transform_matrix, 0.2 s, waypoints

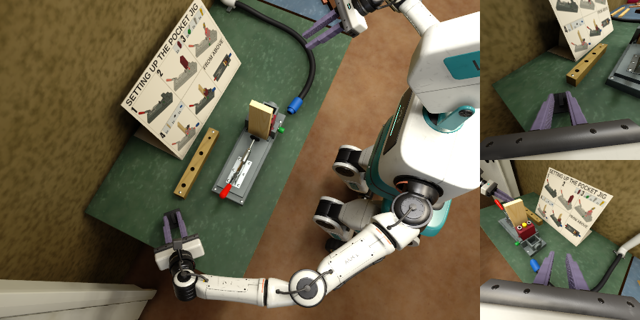R 458 -165 1054, 58 41 -70, 57 -82 0, 29. L 633 467 857, 56 -58 -60, -72 -69 0, 30. Base. Camera 360 568 2015, 13 -29 -95, -91 -40 0
right matrix: 0.579 0.569 0.584 0.458 0.399 -0.822 0.406 -0.165 0.711 -0.002 -0.703 1.054; gripper: 0.029
left matrix: 0.410 -0.723 0.555 0.633 -0.435 -0.690 -0.578 0.467 0.802 -0.004 -0.598 0.857; gripper: 0.030
base: 0.000 0.000 0.000

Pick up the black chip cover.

left matrix: 0.411 -0.722 0.557 0.634 -0.435 -0.692 -0.577 0.466 0.801 -0.005 -0.598 0.853
